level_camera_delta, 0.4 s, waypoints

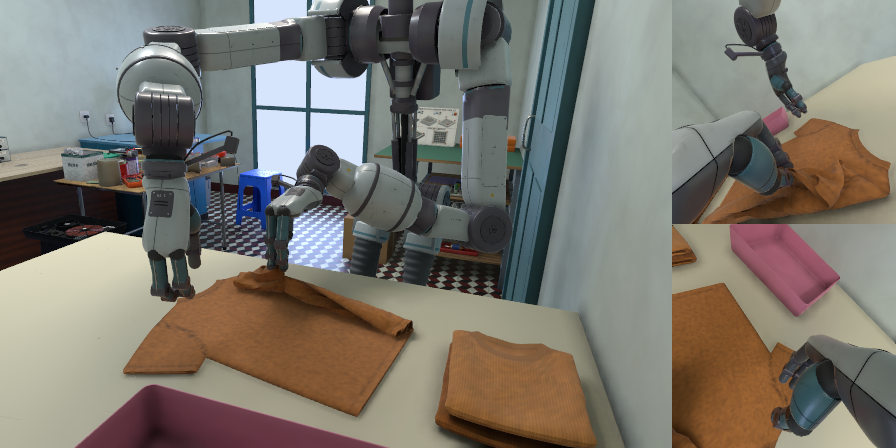R -237 318 683, 3 90 44, -5 44 -90, 42, tips 21 27 153, 30 89 155, 6 89 155. L -107 349 825, -11 91 -40, 24 41 88, 0, tips 21 -46 154, 30 -64 155, 6 -60 154. Base. Camera 1245, 1 31 95, 100 -3 0

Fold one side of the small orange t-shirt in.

R482501463476493500504t501497500i500502500m500501500 L500500500t502482494i499513495m501504498 B500500500
